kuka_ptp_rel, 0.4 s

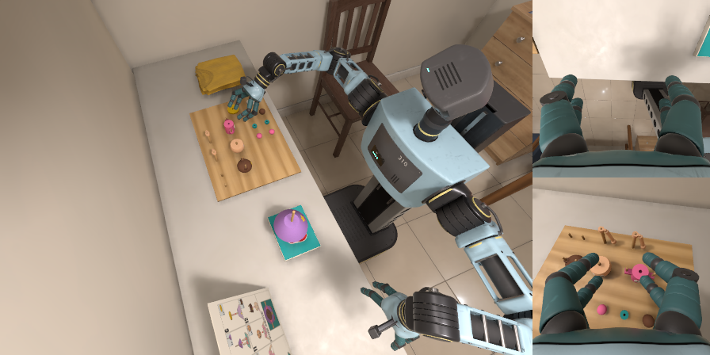R joints 132 113 -117 119 -95 57 -92, 477 -452 158, 77 15 -62, 18 -98 -1, 56, tips 19 -37 131, 19 36 131, -19 36 131, -19 -36 131. L joints 123 80 -95 113 -73 113 -54, 377 361 211, 0 0 -100, 0 -100 0, 112, tips 19 66 131, 19 -66 131, -19 -66 131, -19 66 131. Torso joints 581. Base. Camera 635 244 945, -16 -43 -89, -92 39 -2

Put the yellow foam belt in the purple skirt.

R: PTP_REL {A1 3.89, A2 0.78, A3 -6.11, A4 -18.00, A5 13.09, A6 -2.24, A7 -24.88}
R: GRIP(64.9)
R: SET_thumb({thumb_x 0.0, thumb_y -2.8, thumb_z 0.0})
R: SET_index({index_x 0.0, index_y 3.6, index_z 0.0})
R: SET_middle({middle_x 0.0, middle_y 1.9, middle_z -0.1})
R: SET_ring({ring_x 0.0, ring_y -1.8, ring_z 0.0})
